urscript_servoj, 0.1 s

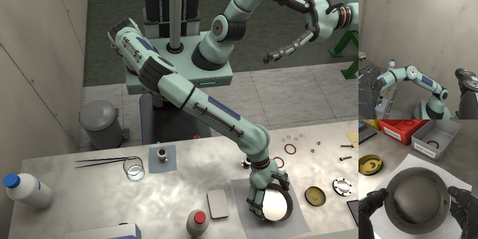R joints -20 70 27 61 -81 45 116, 778 240 942, 52 32 -80, 53 -85 1, 124, tips 0 -76 176, 15 73 178, -15 68 178. L joints 17 0 0 98 14 132 -38, 419 186 1414, -6 -100 -7, -91 2 42, 152, tips 0 92 177, 15 -91 178, -15 -91 178. Torso joints 495. Camera 955 -142 1876, -51 9 -86, 14 99 2
servoj([-0.3551, 1.2257, 0.4791, 1.0701, -1.4079, 0.7937, 2.0282]) # right
rq_move(48) # right
set_thumb([0.000, -0.076, 0.176]) # right
set_index([0.015, 0.073, 0.178]) # right
set_middle([-0.015, 0.068, 0.178]) # right
servoj([0.2929, -0.0080, 0.0073, 1.7134, 0.2439, 2.3085, -0.6642]) # left
rq_move(0) # left
set_thumb([0.000, 0.092, 0.177]) # left
set_index([0.015, -0.091, 0.178]) # left
set_middle([-0.015, -0.091, 0.178]) # left
set_torso([0.495])

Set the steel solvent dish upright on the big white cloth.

servoj([-0.3526, 1.2295, 0.4760, 1.0754, -1.4147, 0.7833, 2.0414]) # right
rq_move(72) # right
set_thumb([0.000, -0.055, 0.179]) # right
set_index([0.015, 0.055, 0.180]) # right
set_middle([-0.015, 0.052, 0.179]) # right
servoj([0.2932, -0.0080, 0.0070, 1.7143, 0.2433, 2.3083, -0.6650]) # left
